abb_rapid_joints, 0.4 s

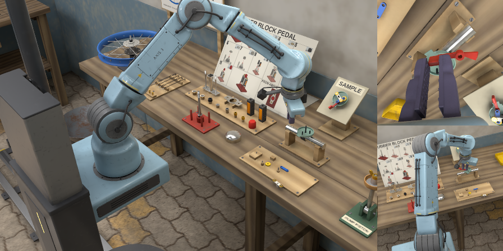R joints 11 43 -36 90 16 67 -43, 533 -303 949, 6 5 -100, 58 81 7, 12. Torso joints 505. Camera -432 -1065 1768, 49 66 -57, 77 -63 -7
MoveAbsJ [11.5,43.0,-36.3,90.4,16.0,67.0,-42.7], vmax, fine, tool0;
g_MoveTo 12.2;
Set_torso [505.2];

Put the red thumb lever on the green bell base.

MoveAbsJ [8.9,47.4,-46.5,88.0,21.8,77.8,-15.4], vmax, fine, tool0;
g_MoveTo 8.7;
